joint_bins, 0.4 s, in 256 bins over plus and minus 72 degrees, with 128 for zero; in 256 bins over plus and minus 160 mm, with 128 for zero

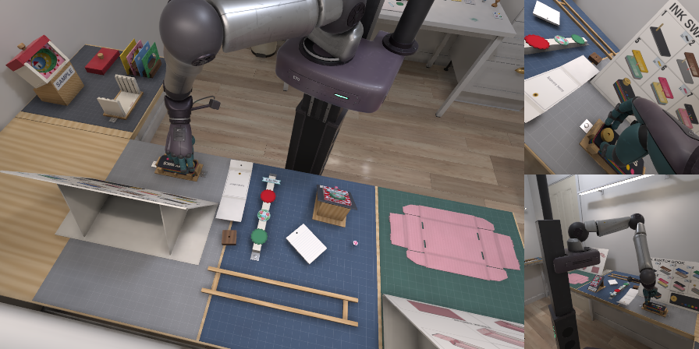R joints 24 83 -40 100 -72 -74 18, 356 -263 911, 0 0 -100, 86 51 0, 29, tips 15 25 124, 24 69 125, 7 69 125, -10 40 66, -22 39 59. Torso joints 928. Base. Camera 712 164 1644, -50 -24 -83, -49 87 4

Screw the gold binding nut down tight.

127 129 126 127 126 126 127 41 128 132 128 128 123 128 128 123 128 128 128 128 128 128 128 126 128 128 128
